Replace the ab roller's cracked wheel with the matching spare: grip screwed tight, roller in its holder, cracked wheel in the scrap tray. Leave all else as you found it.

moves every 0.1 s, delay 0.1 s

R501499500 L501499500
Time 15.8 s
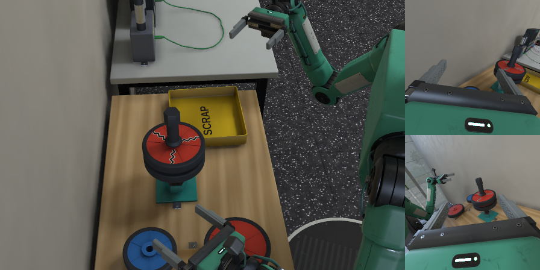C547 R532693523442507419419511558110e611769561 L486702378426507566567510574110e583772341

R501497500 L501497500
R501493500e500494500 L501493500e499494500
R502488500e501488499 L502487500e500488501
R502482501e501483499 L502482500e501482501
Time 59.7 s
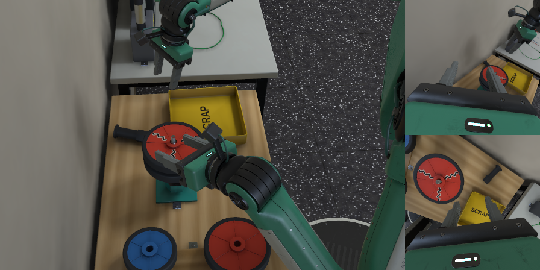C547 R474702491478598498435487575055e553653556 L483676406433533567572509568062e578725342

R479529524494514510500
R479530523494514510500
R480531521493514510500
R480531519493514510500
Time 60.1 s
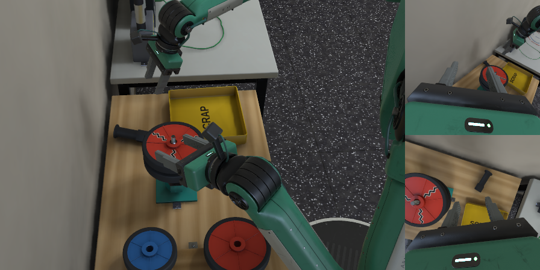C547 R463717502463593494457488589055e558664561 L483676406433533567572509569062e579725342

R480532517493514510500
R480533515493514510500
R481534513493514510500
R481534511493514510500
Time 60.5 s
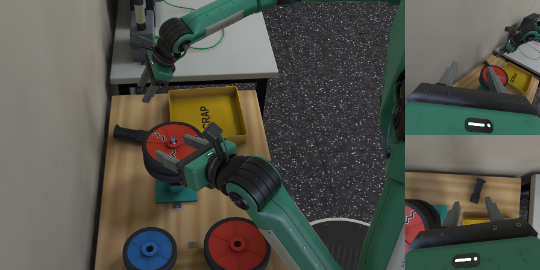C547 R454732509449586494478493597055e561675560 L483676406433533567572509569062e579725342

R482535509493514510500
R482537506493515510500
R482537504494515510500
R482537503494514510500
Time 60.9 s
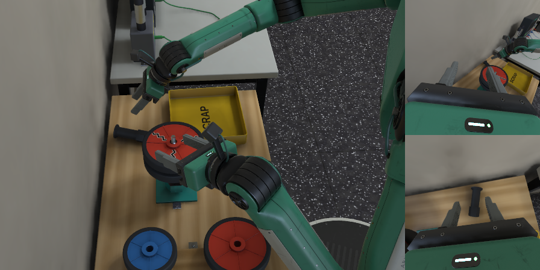C547 R445748512437578499499501600055e563686553 L483676406433533566572509569062e579725342

R483536503494514510500
R485533503494513509500
R490525502495510507500
R494516502497506505500
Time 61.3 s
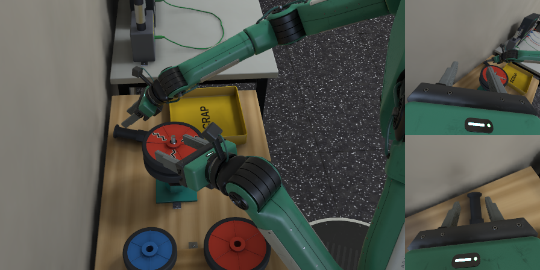C547 R439761514429570504515509598055e562693543 L483676406433533567572509569062e578725342

R497507501498503503500
R500501500
hold
hold
hold
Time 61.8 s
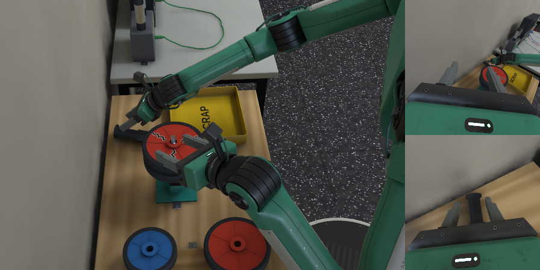C547 R438764514427568506519512597055e562696538 L483676406433533567572509568062e578725342

hold
R501498500
R501498499
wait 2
R501499501
hold
R501503501500500500494
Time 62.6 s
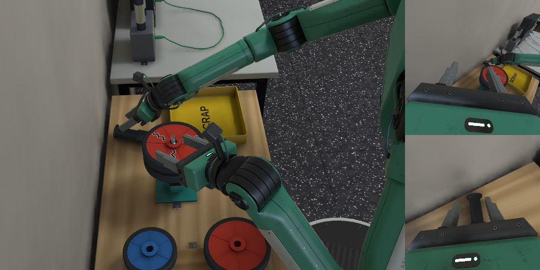C547 R437764514427568505519512597055e562696537 L483676406433533567572509568062e578725342

R500510501500501500500
R500518501
R500522499
R500520499
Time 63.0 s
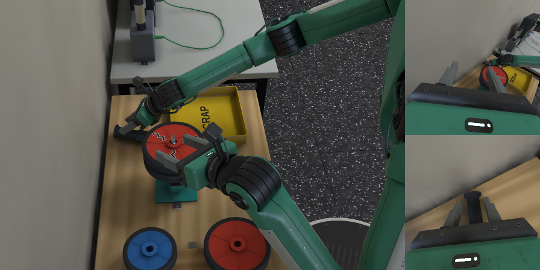C547 R437771514427568506520512597049e561697530 L483676406433533567572509569062e578725342

R500514499
R501507500
hold
hold
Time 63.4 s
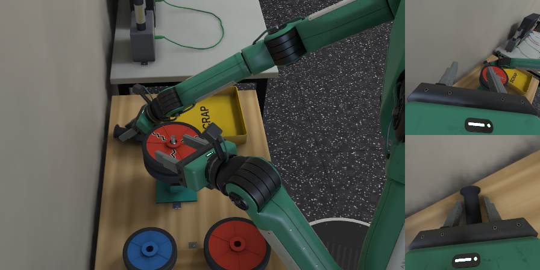C547 R436776513427568506520512597049e559697523 L483676406433533567572509569062e578725342

hold
R503498500500500500460
R503498500500500500460
R503498500500500500465
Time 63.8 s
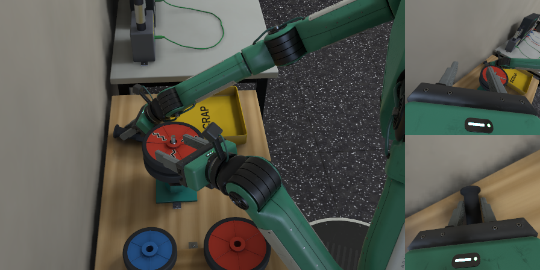C547 R436776513427568506520512597031e559697523 L483676406433533567572509568062e578725342

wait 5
R503498500
hold
R503498501
hold
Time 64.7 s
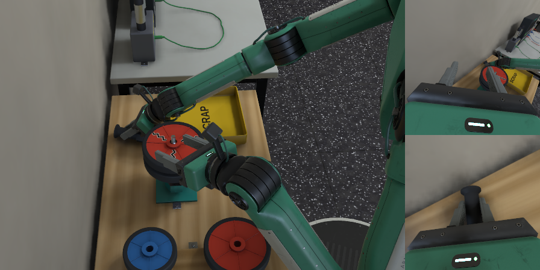C547 R436776513427568506520512597031e559697524 L483676406433533567572509568062e578725342

hold
R503491500
R505483501
R507474503
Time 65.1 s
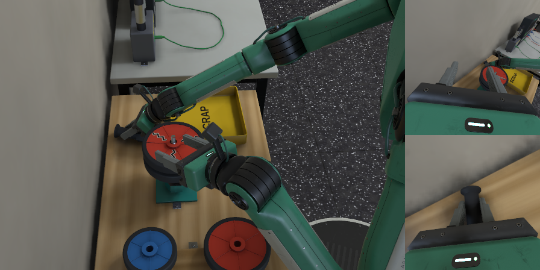C547 R437774513427568506520512597031e561697529 L483676406433533567572509568062e578725342

R510467504
R512459506501499500500
R513454509
R512453515502497500500
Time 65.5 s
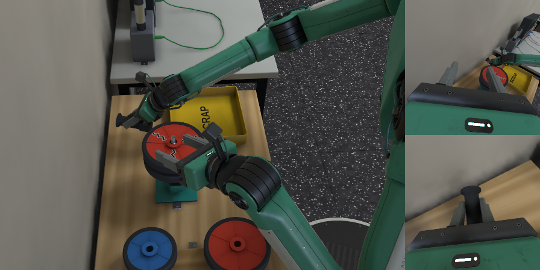C547 R440760515427568507519511598031e565695546 L483676406433533567572509568062e579725342

R510454520504495500500
R507455524505493500500e504475535
R507455525505493499500e503472533
R506454527504493499500e504472531
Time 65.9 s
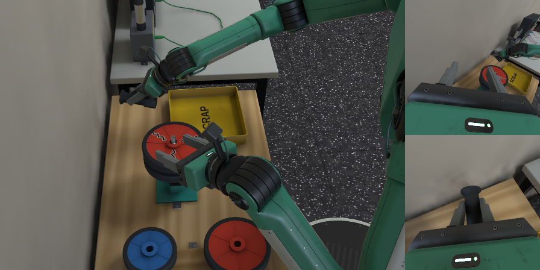C547 R444740523427568505512505599031e568686562 L483676406433533567572509568062e579725342

R507455526505493499500e506473528
R507455526505493500500e506473526
R507455526505493500500
R507455526505494499500
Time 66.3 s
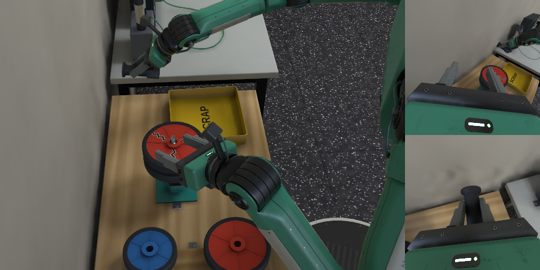C547 R447722534427568503502498600031e572675574 L483676406433533567572509568062e579725342

R506454526505494499500
R506455526505493499500
R507456525505493500500
R507458524505494500500
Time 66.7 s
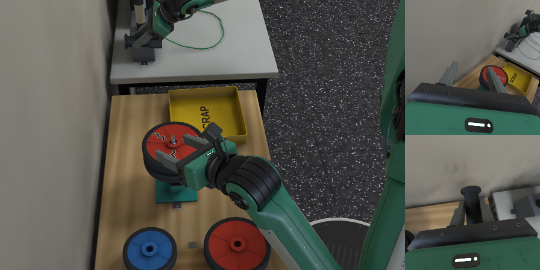C547 R449705544428569501493491599031e575666581 L483676406433533567572509568062e579725342

R506461522504494500500 L501500501
R505470517503496499500 L501504506499500499500
R504480511505495500500 L500509514497501497500
R502490506518483500500 L499517524495502495500
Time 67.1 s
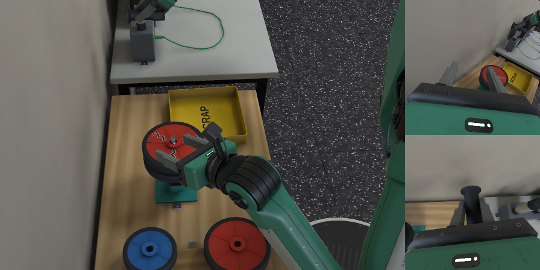C547 R452689553428569499484485598031e579657587 L483677408433534566573509568062e577725342

R501496503532469501500 L498524533494502493500
R501499500539462501500e497481501 L498528539493502492500
R502499500541460501500 L498530542493502491500
R502498500540461501500 L498530542493502491500
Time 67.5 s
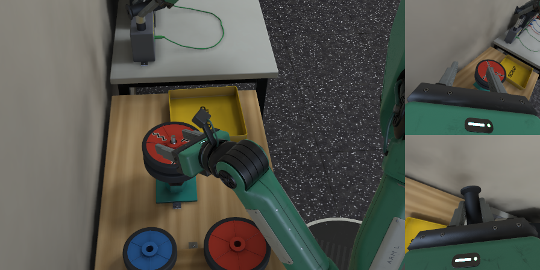C547 R452687554428569499452450572031e579652588 L482686421439545565575508566062e572725346

R502499500540461501500 L498530542492503491500e476503527
R502499500541460501500 L499530543492503492500e476504531
R501498500541461501500 L499530542492503492500e477503531
R502499500541461501500 L498530542492502491500e478502533
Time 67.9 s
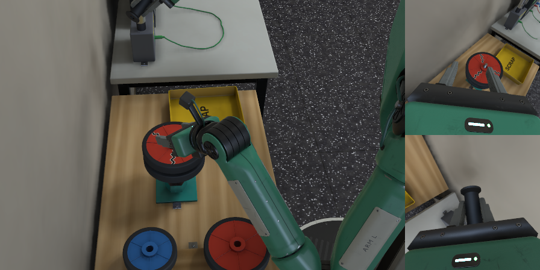C547 R452687554427569499432428487031e579643588 L481702441449562560579505562062e560727360

R502498499541460500500 L498529542493502491500e479500534
R502498500540460500500 L498528540493503492500e481500533
R501498499541461501500 L499525536493503492500e483499532
R501499499541461502500 L499519527495502494500
